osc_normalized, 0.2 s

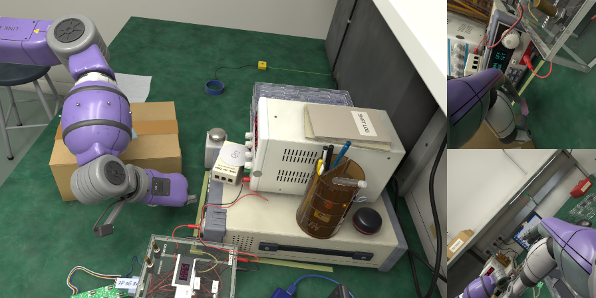R 483 -86 1054, -3 100 -7, 99 4 12, 96, tips 15 -12 123, 21 106 124, 4 106 125, -13 107 122. L 558 458 787, -45 33 -83, -59 -81 0, 14, tips 17 -26 106, 17 -67 108, 6 -44 67, -10 -42 59. Camera 966 211 1385, -53 51 -68, 63 77 8

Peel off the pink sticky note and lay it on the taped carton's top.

[0.000, 0.000, 0.000, 0.000, 0.000, 0.000, -1.00, 0.000, 0.000, 0.000, 0.000, 0.000, 0.000, 0.000, 0.000, 0.000, 0.000, 0.000, 0.000, -0.005, 0.003, 0.102, 0.000, 0.000, 0.000, 0.76, 0.000, 0.000, 0.000, 0.000, 0.000, 0.000, 0.000, 0.000, 0.000, 0.000, 0.000, 0.000]
